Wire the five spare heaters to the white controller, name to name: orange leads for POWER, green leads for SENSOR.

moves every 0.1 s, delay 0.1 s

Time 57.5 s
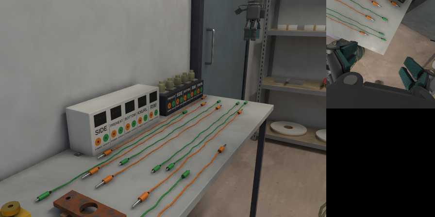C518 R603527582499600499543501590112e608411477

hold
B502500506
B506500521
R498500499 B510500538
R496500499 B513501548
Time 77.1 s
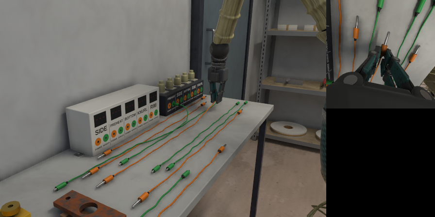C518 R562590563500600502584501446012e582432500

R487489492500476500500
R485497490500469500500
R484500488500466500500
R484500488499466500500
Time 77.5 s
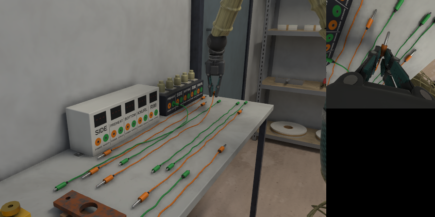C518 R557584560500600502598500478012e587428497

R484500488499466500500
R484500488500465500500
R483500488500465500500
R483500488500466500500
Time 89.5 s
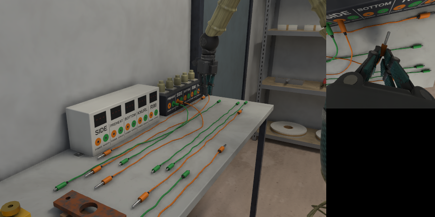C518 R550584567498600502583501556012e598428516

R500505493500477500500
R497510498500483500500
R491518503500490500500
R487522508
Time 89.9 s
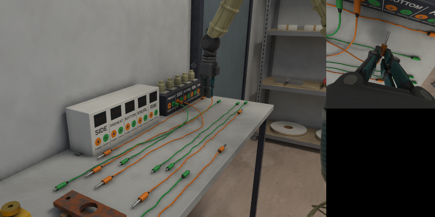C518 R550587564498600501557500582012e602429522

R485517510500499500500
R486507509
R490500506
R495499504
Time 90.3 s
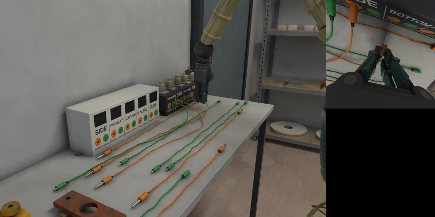C518 R544594568498600501554501584012e596435528

R498500502
hold
hold
R500499499
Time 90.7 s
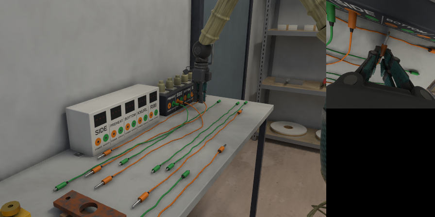C518 R542594569497600501554501584012e596435528

hold
hold
R499499500
R497499501
R496499502500500499500
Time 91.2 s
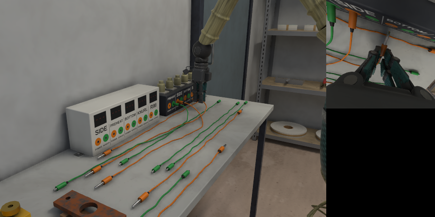C518 R542593569497600501554501584012e596435528

R496499502
R495499503
R495499503
R495499503
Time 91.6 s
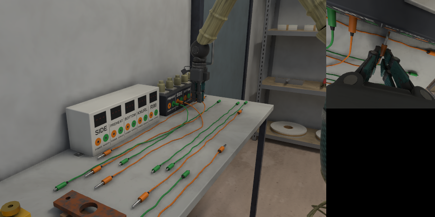C518 R540593570498600501554500584012e594436528

R495500502
R495500502
R495500503
R495500503
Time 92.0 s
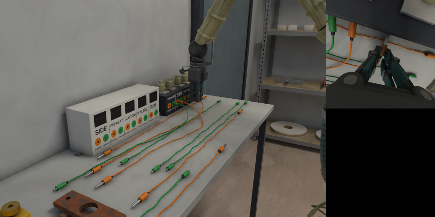C518 R538593571498600501554500584012e593437528

R496500503
R495499503
R493499504
R493500504
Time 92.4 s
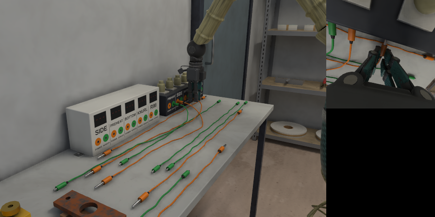C518 R537593572499600501554500584012e592438529

R494500504
R492500505
R491500506
R491500506
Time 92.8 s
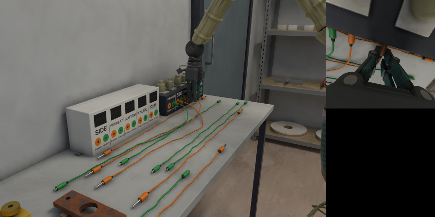C518 R535593573499600500554500584012e591439530

R493500505
R493500505
R493500505
R493500504
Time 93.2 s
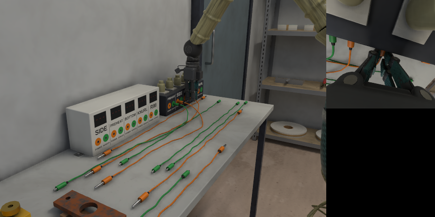C518 R533593574499600500554500584012e591440530

R492500505
R491500506
R490500507
R499501501500500500500
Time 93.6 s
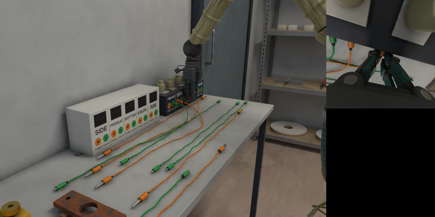C518 R533593574500600500554500584012e590440530

R499501500501500501500
hold
hold
hold
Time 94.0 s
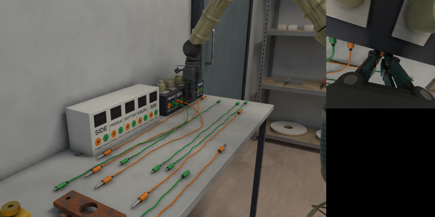C518 R533593575500600500554500584012e590440530

hold
R498500500501500502500
R499500500
R499499499
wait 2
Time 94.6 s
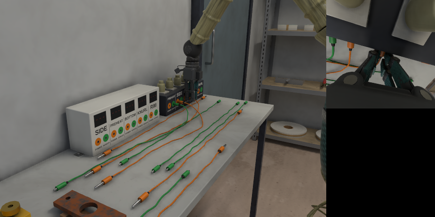C518 R533593575499600501555500584012e590440530

R499499500500500501512
hold
R499499500
R500498499
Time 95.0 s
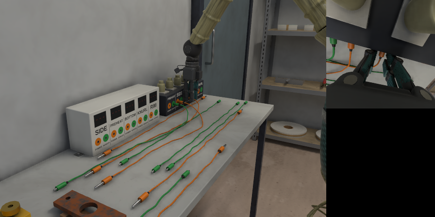C518 R533593575499600500555500584024e591440530

R501497499
R502495499
R503488497
R506481496500500500532
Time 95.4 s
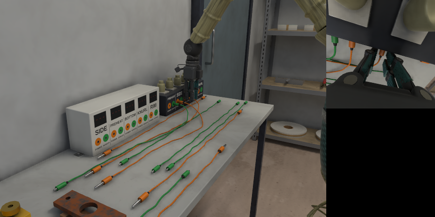C518 R533591574499600500555500584024e592439530

R509480497501504500500
R511484499500509500500
R515492503500517500500
R519497508500524500500
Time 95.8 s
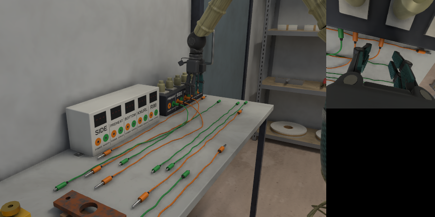C518 R537584574498600501562500578056e596433525

R521499510500530500500
R523499510500532501500
R524500511500533501500
R525500512500533500500
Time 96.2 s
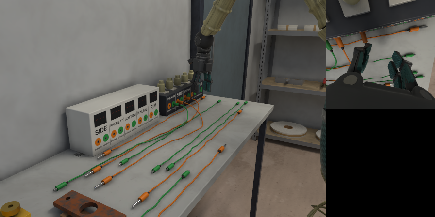C518 R547584579498600501590501543056e595432521

R525500511500533499500
R524499511500533500500
R524499511501533500500
R524500511501533500500
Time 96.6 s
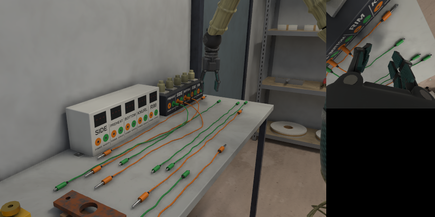C518 R557584584499600502600502493056e593432517

R522501510500530500500
R519502509500526500500
R515506507500520500500
R510512504500513499500
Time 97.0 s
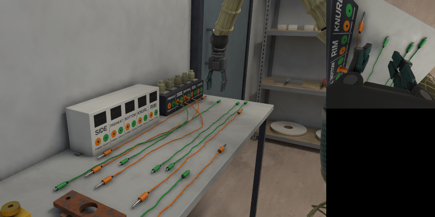C518 R566585589499600502588502452056e589433515

R505515502500507499500
R501515500
R500511499
R500506499
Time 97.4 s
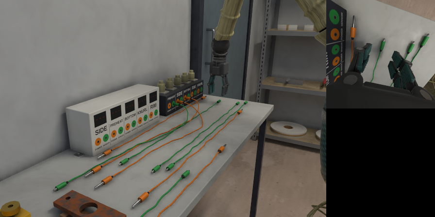C518 R568591590500600502583501444056e585437518

R500502500
hold
hold
hold
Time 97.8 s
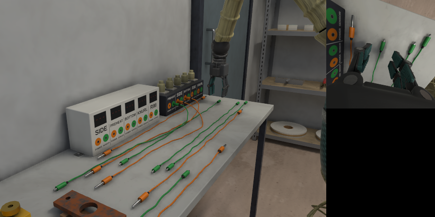C518 R568592590500600502583501444056e585438519

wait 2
R500508499500500500466
R499517499
R499522500
R500522500500499500500
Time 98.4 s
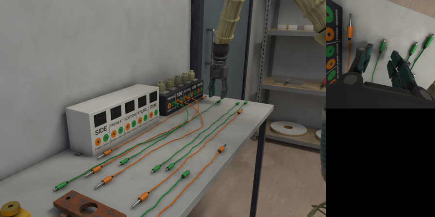C518 R568596590500600502583501444040e584440522

R501516500
R500509499
R500504499
hold
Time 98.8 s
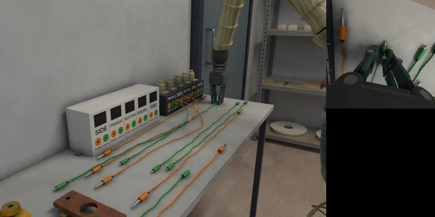C518 R568602590500600502583501445022e583443527

R499502499500500500478
hold
hold
R500502500
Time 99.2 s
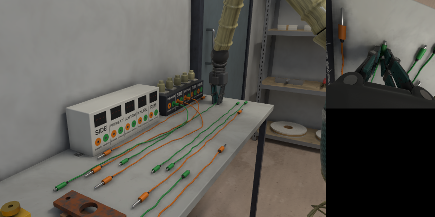C518 R568603590500600501583501445011e583444527

hold
hold
R500492499
R500480499
R503465497
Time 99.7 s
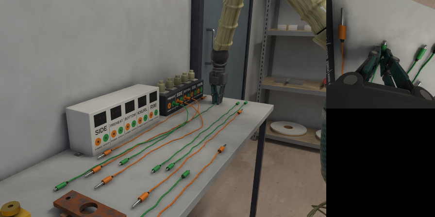C518 R568602590500600502583501445011e583443526

R507457493500498500500
R516464484500496500500
R524478477500494500500
R525490473500490500500
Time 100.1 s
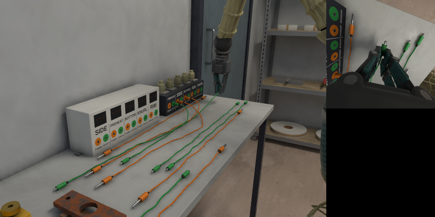C518 R572586586500600502585501447011e590433516

R520497473500487499500
R507500473500480499500
R492501475500473499500
R478500480500469499500
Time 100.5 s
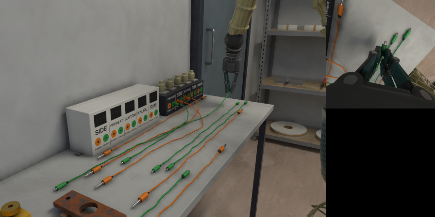C518 R580584575499600503594502467011e600425512

R468500484499467499500
R464500486499466500500
R463500487500466500500
R463499487500466500500
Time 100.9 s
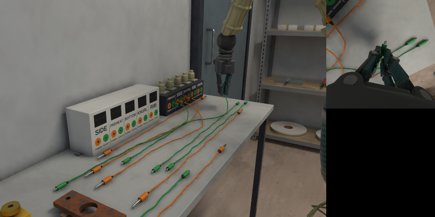C518 R568584567499600502599500515011e601424512

R462499486500466500500
R463500487500467501500
R465501489500469501500
R469504491500473500500
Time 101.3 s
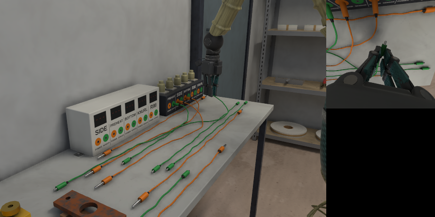C518 R552584561498600502578500562011e600426514

R473508495500479500500
R477517502500488500500
R481524508500495501500
R483518511
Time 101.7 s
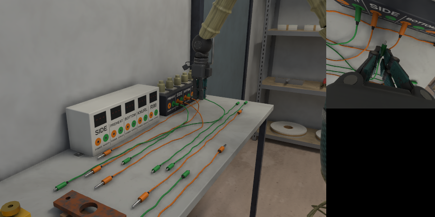C518 R540588559498600502555499584011e595431519

R486507509
R490500506
R494499503
hold
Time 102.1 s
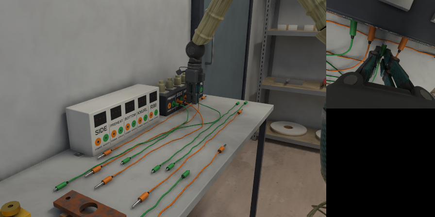C518 R533593562497600502554500584011e590436523

hold
hold
hold
R500500500
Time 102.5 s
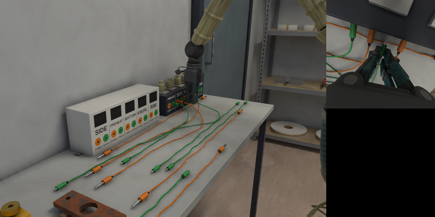C518 R533593563497600502554500584011e590436523

hold
R499500501
R498500501499500499500
R497500502
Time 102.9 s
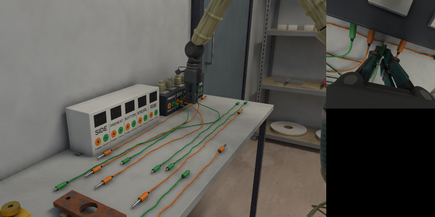C518 R533593563497600502554500584011e590436523

R496500503
R495499504
R495499503
R495499503
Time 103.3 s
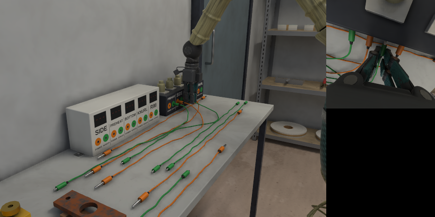C518 R531593564498600501554500584011e589437524

R495499503
R495499503
R494500504
R494500504
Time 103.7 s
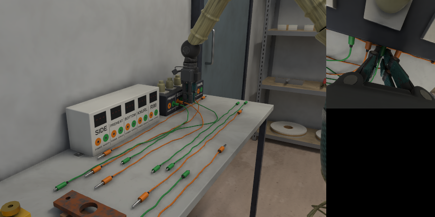C518 R529593565499600501554500584011e588438525

R493500504
R492500505
R492500505
R493500505
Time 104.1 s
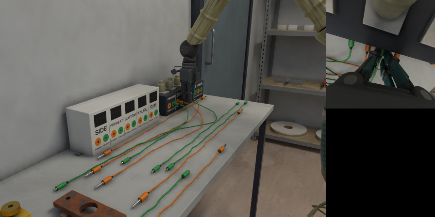C518 R528592566499600500554500584011e588439525

R492500505
R491500506
hold
R490500507
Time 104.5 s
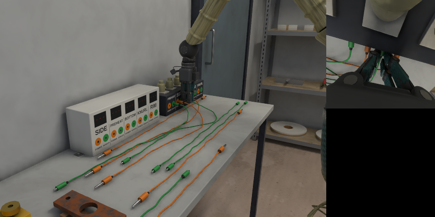C518 R528593566500600500554500584011e587440526

R499501501501500501500
hold
hold
hold
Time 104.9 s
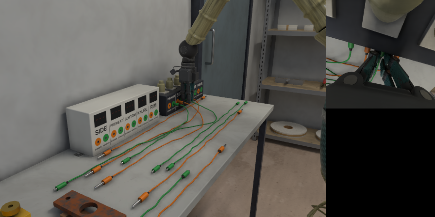C518 R528593566500600500554500584011e587439525

hold
hold
R499500500501500501500
R500501500
hold
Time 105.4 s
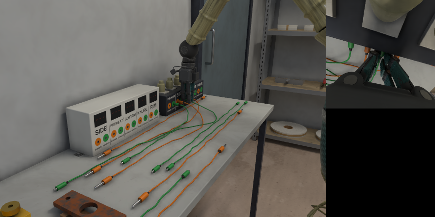C518 R528593566499600500554500584011e587439525

hold
R500500500500500500513
R499500501
hold
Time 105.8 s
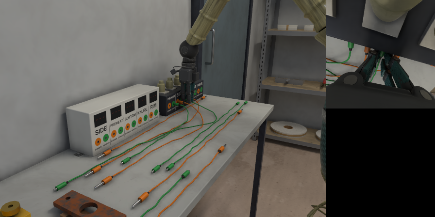C518 R528593567499600501554500584020e587439525

R500499499
R501497499
R502494498
R506489495
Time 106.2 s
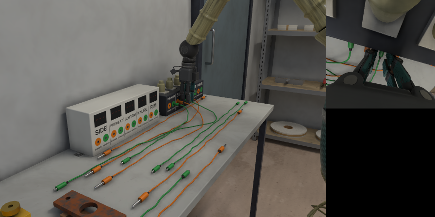C518 R528592567499600501554500584024e588439525

R510483493500501500500
R513481494500503500500
R514484498499507501500
R513491508498514501500
